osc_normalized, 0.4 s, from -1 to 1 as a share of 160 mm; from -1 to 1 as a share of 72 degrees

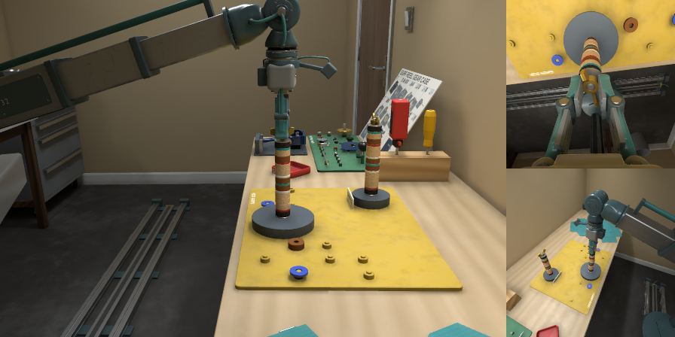R 744 -251 223, 0 1 -100, -42 -91 0, 18. Base. Camera 448 -1092 424, 25 92 -30, 96 -27 -3

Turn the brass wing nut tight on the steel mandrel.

[-0.006, 0.001, -0.002, -0.003, 0.001, -0.662, 0.82, 0.000, 0.000, 0.000]
